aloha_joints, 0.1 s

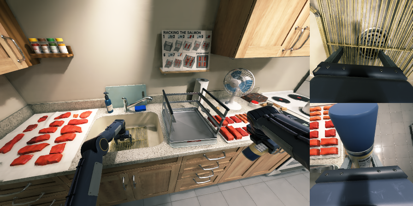R joints 22 -9 -6 103 -54 64 75, 290 -555 390, 2 -57 -82, -100 -3 0, 53. L joints 1 81 2 33 -24 68 11, 680 175 26, 0 0 -100, 2 -100 0, 110. Torso joints 503. Base. Head -8 32. Camera 62 -13 808, 84 -12 -53, -14 -99 0
[0.012, 1.419, 0.036, 0.575, -0.418, 1.180, 0.184, 1.00, 0.385, -0.166, -0.107, 1.804, -0.935, 1.115, 1.309, 0.48, 0.503, 0.000, 0.000, 0.000, -0.138, 0.560]

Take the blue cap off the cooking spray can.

[0.016, 1.420, 0.041, 0.572, -0.415, 1.183, 0.170, 0.64, 0.385, -0.166, -0.107, 1.803, -0.935, 1.117, 1.309, 0.39, 0.503, 0.000, 0.000, 0.000, -0.139, 0.560]
